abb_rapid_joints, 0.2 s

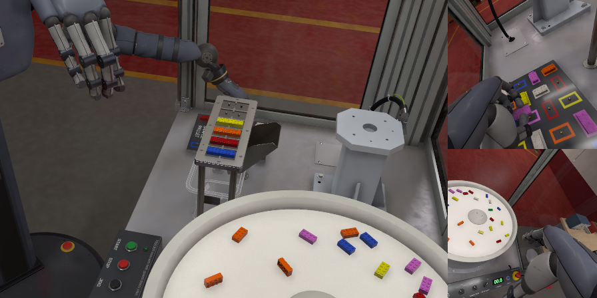R joints 118 10 -80 65 -102 94 -126, 611 -11 1380, 0 0 -100, 100 0 0, 96, tips 15 -12 123, 21 106 124, 4 106 125, -13 107 122, -28 104 102. L joints -31 28 50 78 59 -48 -14, 225 663 774, 9 -16 -98, -75 -66 4, 4, tips 18 -33 107, 19 -59 108, 7 -45 63, -10 -43 56, -22 -42 51. Torso joints 783. Base. Camera 1146 -297 1721, -55 56 -62, 68 73 6
T_ROB_R: MoveAbsJ [118.0,10.2,-79.7,65.2,-101.6,94.0,-126.2], vmax, fine, tool0;
T_ROB_R: g_MoveTo 96.0;
T_ROB_R: Set_thumb [14.9,-12.0,123.1];
T_ROB_R: Set_index [21.1,105.6,124.2];
T_ROB_R: Set_middle [4.0,106.3,125.3];
T_ROB_R: Set_ring [-12.5,106.7,121.6];
T_ROB_R: Set_little [-28.1,104.3,102.2];
T_ROB_L: MoveAbsJ [-30.6,28.3,50.3,78.3,59.4,-48.3,-13.8], vmax, fine, tool0;
T_ROB_L: g_MoveTo 4.1;
T_ROB_L: Set_thumb [17.9,-32.9,106.5];
T_ROB_L: Set_index [18.7,-59.1,108.4];
T_ROB_L: Set_middle [6.6,-44.8,62.6];
T_ROB_L: Set_ring [-10.3,-42.8,56.1];
T_ROB_L: Set_little [-22.0,-41.7,50.7];
Set_torso [783.3];
Set_base [0.0,0.0,0.0];

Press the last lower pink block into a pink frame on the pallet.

T_ROB_L: MoveAbsJ [-30.7,28.2,50.3,78.5,59.3,-48.3,-13.8], vmax, fine, tool0;
T_ROB_L: g_MoveTo 0.0;
T_ROB_L: Set_thumb [18.4,-40.8,101.7];
T_ROB_L: Set_index [20.2,-50.4,103.6];
T_ROB_L: Set_middle [6.6,-44.9,62.6];
T_ROB_L: Set_ring [-10.7,-42.3,55.9];
T_ROB_L: Set_little [-21.6,-41.7,50.5];
Set_base [0.0,0.1,0.0];
